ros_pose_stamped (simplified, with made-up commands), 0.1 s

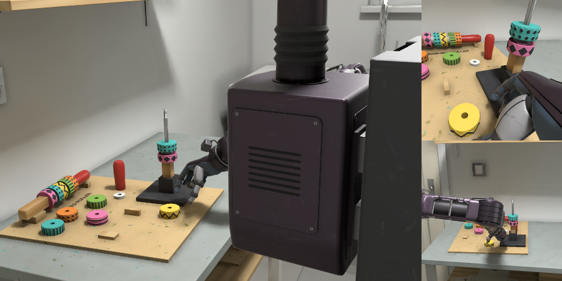R 476 -353 56, 28 47 -84, 86 -50 0, 42, tips 12 2 105, 13 76 105, 5 37 62, -8 34 56, -18 33 50. Base. Camera -188 607 541, 50 -82 -29, -86 -51 -2
pose: {position: {x: 0.4756, y: -0.3535, z: 0.0556}, orientation: {x: -0.831, y: -0.477, z: -0.247, w: 0.141}}
gripper: {position: 0.0416}
thumb: {thumb_x: 0.0123, thumb_y: 0.0022, thumb_z: 0.1045}
index: {index_x: 0.0129, index_y: 0.0761, index_z: 0.1052}
middle: {middle_x: 0.0053, middle_y: 0.0367, middle_z: 0.0623}
ring: {ring_x: -0.0080, ring_y: 0.0337, ring_z: 0.0555}
little: {little_x: -0.0176, little_y: 0.0331, little_z: 0.0500}
base: {forward: 0.0000, left: 0.0000, turn_left: 0.000}

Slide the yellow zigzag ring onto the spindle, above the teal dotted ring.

pose: {position: {x: 0.4773, y: -0.3503, z: 0.0539}, orientation: {x: -0.831, y: -0.477, z: -0.247, w: 0.141}}
gripper: {position: 0.0414}
thumb: {thumb_x: 0.0123, thumb_y: 0.0023, thumb_z: 0.1046}
index: {index_x: 0.0130, index_y: 0.0761, index_z: 0.1052}
middle: {middle_x: 0.0053, middle_y: 0.0368, middle_z: 0.0621}
ring: {ring_x: -0.0081, ring_y: 0.0338, ring_z: 0.0549}
little: {little_x: -0.0179, little_y: 0.0331, little_z: 0.0494}
base: {forward: 0.0001, left: -0.0002, turn_left: 0.000}
